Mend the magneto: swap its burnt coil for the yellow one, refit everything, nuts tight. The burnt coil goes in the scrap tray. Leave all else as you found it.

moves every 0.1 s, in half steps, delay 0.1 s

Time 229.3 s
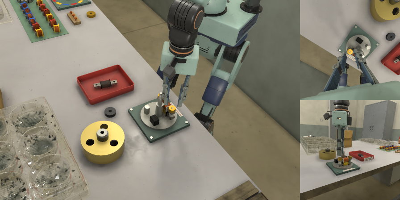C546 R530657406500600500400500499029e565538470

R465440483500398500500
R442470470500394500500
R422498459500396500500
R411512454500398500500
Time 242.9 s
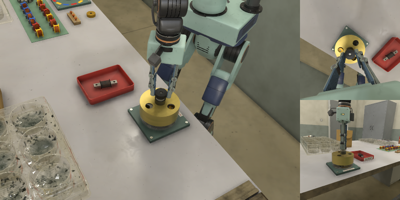C546 R521656410500600500401500514036e517545488

R500502500500548500500
R500502500500598500500
R498502499499616502500
R498502499499616502500
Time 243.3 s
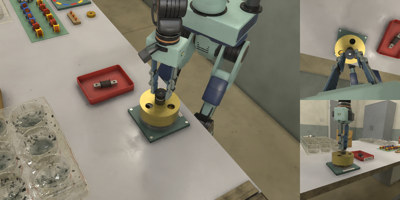C546 R521656410500600500418500557036e520543487

R498502499499616502500
R498502499499614502500
R498502499499616502500
R498502499499618502500
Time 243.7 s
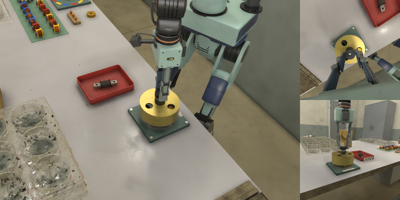C546 R521656410501600500501500600036e530539483

R498502501499618502500
R498502501499614502500
R498502501499616502500
R498502501499616502500
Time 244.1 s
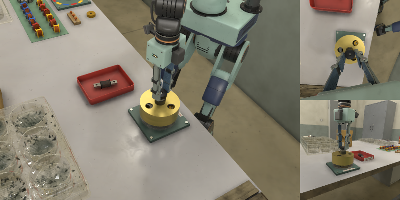C546 R521656409501600500578500563036e536537481

R499502502501618502500
R499502502501616502500
R499502502499616502500
R499502502499614502500
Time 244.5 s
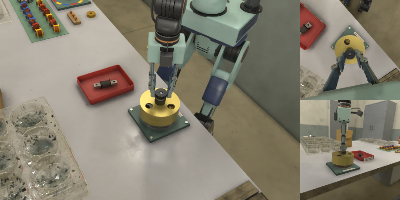C546 R521656410500600499598500480036e543536479

R499502502502616501500
R499502502502614501500
R499502502502616501500
R499502502500614500500
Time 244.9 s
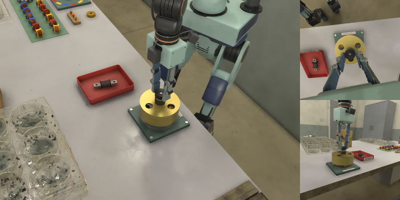C546 R521656410500600500547499412036e548536476

R499502502500616500500
R500502500502618501500
R500502500500616500500
R500502500500616500500
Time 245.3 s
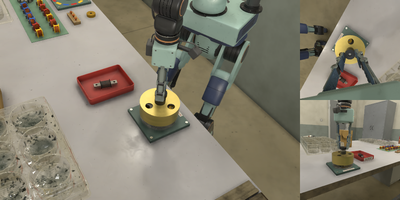C546 R521656410500600499463499407036e554536474

R500502500500616500500
R500502500500614500500
R500502500500616500500
R500502500500616500500e522506487
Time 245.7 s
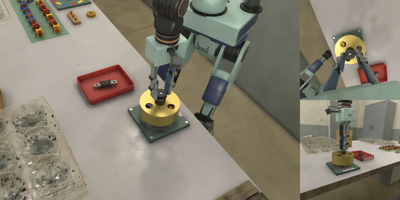C546 R521656410500600499409500458036e559537472

R500502500500616500500
R500502500500608500500
R498502499500568500500
R498502499500524500500
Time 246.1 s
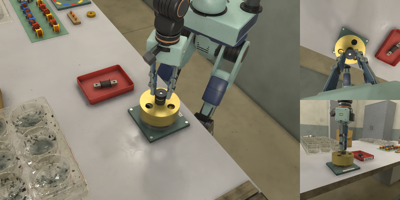C546 R521656410500600500408500540036e565538469

hold
hold
R498502499500498500510
hold
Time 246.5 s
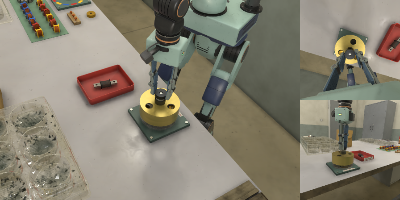C546 R521656410500600500409500541037e565538469

hold
hold
R502500501500492500500
R502500501500452500500
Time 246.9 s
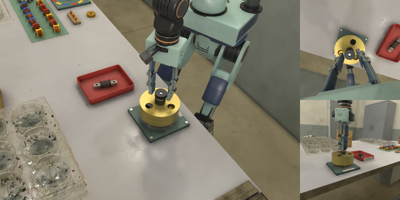C546 R520657410500600500409500540046e565538469

R500498500500408500500
R498498499500386500500
R500498500500384500500
R500498500500384500500
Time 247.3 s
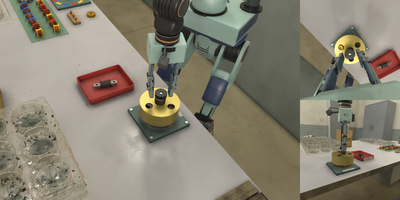C546 R521656410500600500407499463046e559537472

R500500500500386500500
R500500500501384498500
R500500500501382498500
R500500500500384500500
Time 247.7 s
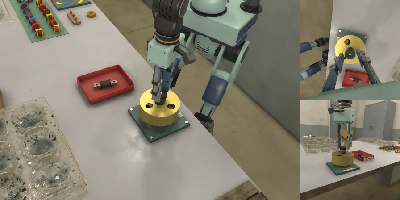C546 R521656410500600500459500409046e555536474

R500500500500386500500
R500500500500386500500
R500500500500386500500
R502500501500384500500
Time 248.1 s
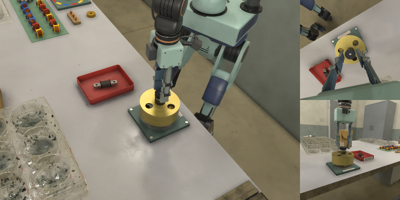C546 R521656410500600500542500409046e549535476

R500500500500382500500
R500500500500386500500
R500500500500386500500
R500500500502386501500
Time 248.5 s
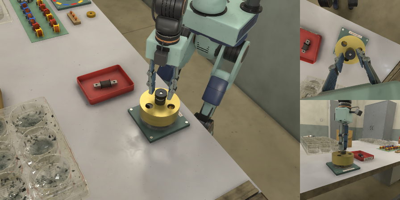C546 R521656410500600499597500474046e544536479

R500500500502384501500
R501500498501384498500
R500500500501384498500
R500500500500382500500e463508513
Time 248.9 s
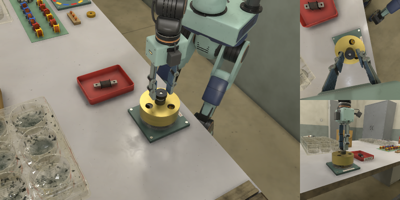C546 R521656410500600500575500566046e536537481

R500500500500384500500
R500500500500384500500
R500500500500384500500
R500500500502384501500
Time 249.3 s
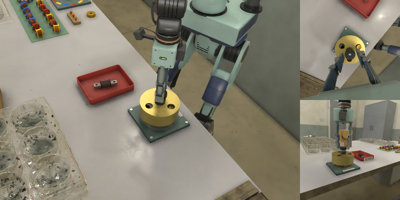C546 R521656410500600500507500600046e531538483

R500502500502386501500
R500502500501384498500
R501502502501382498500
R500500500500384500500
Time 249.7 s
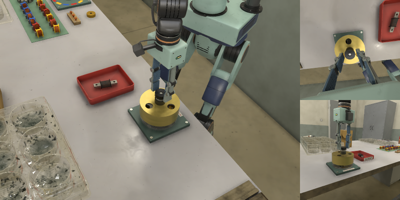C546 R521656410500600500428500570046e523541486

R500500500500394500479
R500500500500434500500
R500500500500476500500
hold
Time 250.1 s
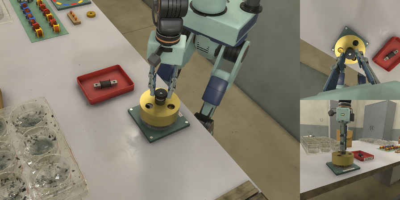C546 R521656410500600500401500514038e517545488

hold
hold
hold
hold
R500500500500548500500
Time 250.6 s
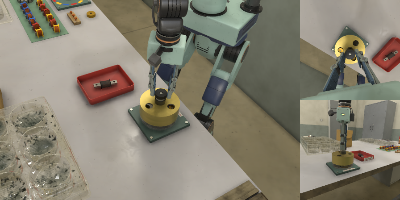C546 R521656410500600500401500514037e517545488

R500500500500598500500
R500500500500616500500
R500500500500616500500
R500500500500614500500
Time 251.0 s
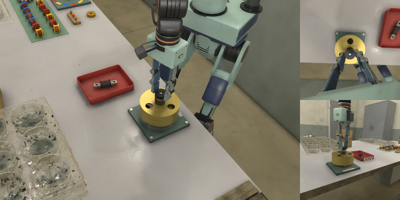C546 R521656410500600500432500574037e522542486

R500500500500616500500
R500500500499616502500
R499500502499616502500
R499500502499616502500
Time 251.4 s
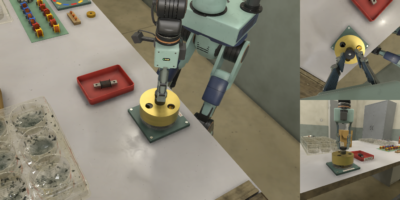C546 R521656410500600500524500597037e531538483

R499500502500616500500
R499500502499616502500
R499500502499616502500
R499500502499616502500
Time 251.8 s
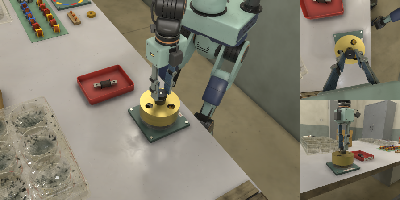C546 R521656409500600500584500554037e536537481

R499500502499616502500
R499500502499614502500
R499500502499614502500
R499500502500616500500
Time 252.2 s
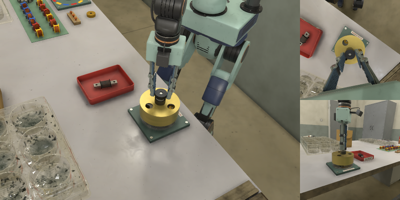C546 R521656410500600499592499460037e544536478

R501500502502618501500
R501500502502616501500
R501500502502614501500
R502500501502616501500
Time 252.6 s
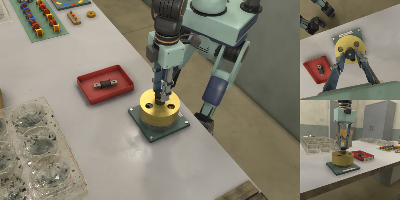C546 R521656410500600499537499407037e548535476

R502500501500616500500
R502500501500616500500
R502500501502614501500
R502500501500616500500
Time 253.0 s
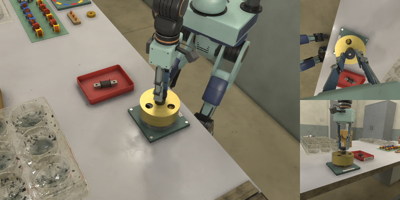C546 R521657410500600499453499411037e554536474

R500500500500616500500
R500500500501618498500
R500500500500618500500
R500500500500618500500
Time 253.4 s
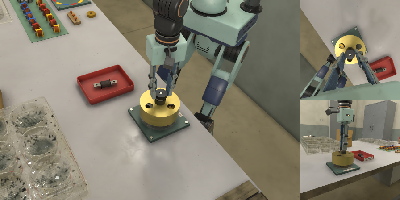C546 R521657410500600499400500490037e562537470

R500498500500608500500
R500498500500568500500
R500498500500524500500
hold
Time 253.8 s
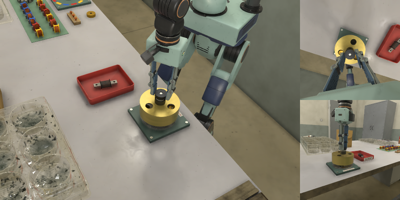C546 R521657410499600500409500541037e566538469

hold
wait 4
R500496500501500498510
R500496500501500498509
hold
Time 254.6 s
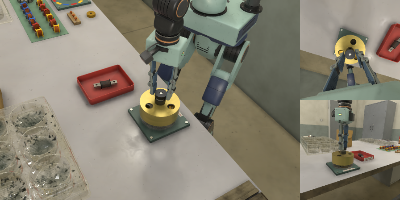C546 R521656410500600500409500541047e565538469

R500502500
R500502500500474500500
R500500500500428500500
R500498500500396500500
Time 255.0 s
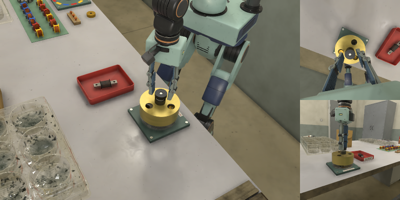C546 R521656410500600500401500517046e564538469

R500498500500386500500
R500500500500384500500
R500500500500384500500
R500498500500384500500
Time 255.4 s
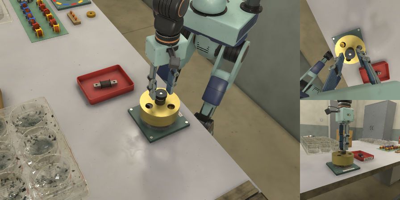C546 R521656410500600500423500436046e558536472

R500498500500382500500
R499500502500384500500
R499502502501384498500
R500500500501384498500e465500515
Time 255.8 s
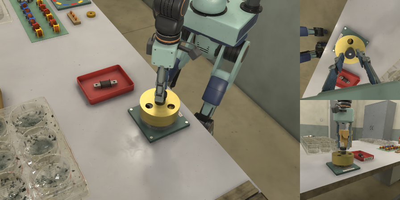C546 R521656410500600500501500400046e552536475

R501500498500384500500
R500500500500384500500
R500500500500384500500
R500500500501384498500
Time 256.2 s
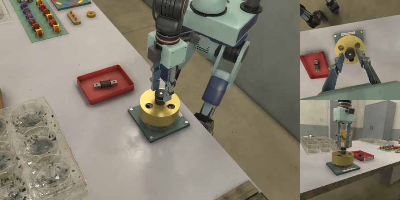C546 R521656410499600500577500436046e546536478

R500500500501384498500
R500500500500384500500
R500500500500386500500
R500500500500384500500
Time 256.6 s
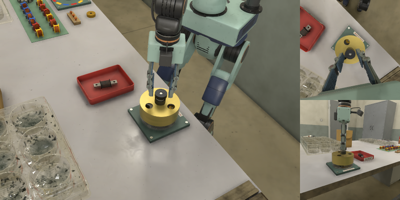C546 R521656410500600500600500508046e541536480

R500500500500384500500
R500500500500384500500
R500500500502386501500
R500500500502386501500
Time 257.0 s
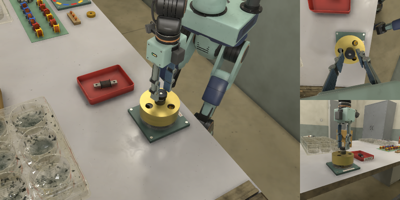C546 R521656410500600500559500581046e535537482

R500500500501384498500
R500502500501386498500
R500502500500384500500
R502502501500382500500
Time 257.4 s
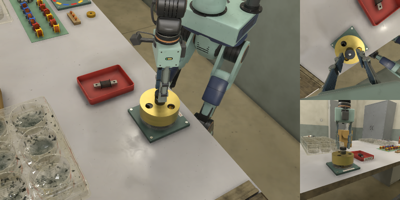C546 R521656410500600500464500593046e527540485

R499500502500386500500
R500502500500386500500
R500500500501384498500e456524511
R500500500502412499479
